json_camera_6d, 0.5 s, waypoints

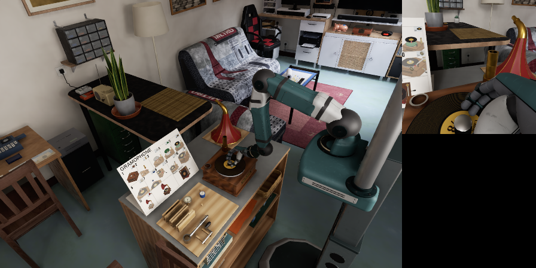R 165 154 1374, -55 74 38, -23 -58 78, 41, tips 13 18 124, 24 73 125, 6 75 125. Base. Camera 1107, -7 -79 -60
{"arm": {"position": [0.165, 0.154, 1.374], "rotation": [-0.800, -0.348, -0.488, -0.226, -0.577, 0.784], "gripper": 0.041, "thumb": [0.013, 0.018, 0.124], "index": [0.024, 0.073, 0.125], "middle": [0.006, 0.075, 0.125]}, "base": [0.000, 0.000, 0.000]}

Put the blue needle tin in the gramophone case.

{"arm": {"position": [0.133, 0.155, 1.347], "rotation": [-0.805, -0.187, -0.563, -0.382, -0.563, 0.733], "gripper": 0.041, "thumb": [0.014, 0.019, 0.124], "index": [0.023, 0.074, 0.125], "middle": [0.006, 0.075, 0.125]}, "base": [0.000, 0.000, 0.000]}
